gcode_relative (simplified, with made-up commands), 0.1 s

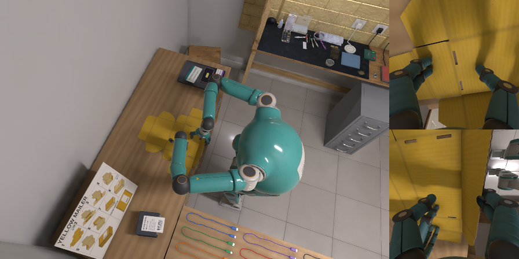R 394 3 55, 18 1 -98, -98 0 -18, 72, tips 0 -44 146, 12 45 147, -12 46 147. L 472 114 19, 1 0 -100, -25 -97 -1, 83, tips 0 51 146, 12 -50 147, -12 -50 147. Base. Camera 244 689 1510, 12 -45 -88, -94 -33 4

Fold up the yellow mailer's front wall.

T1 G91 G1 X12.5 Y-0.4 Z-0.6 A0.1 B2.2 C0.1 S57.4
T1 M100 (middle) 0.0 -0.9 0.1
T2 G91 G1 X0.0 Y0.0 Z0.0 A0.0 B0.0 C0.0 S81.1
T2 M100 (middle) 0.0 1.2 0.7
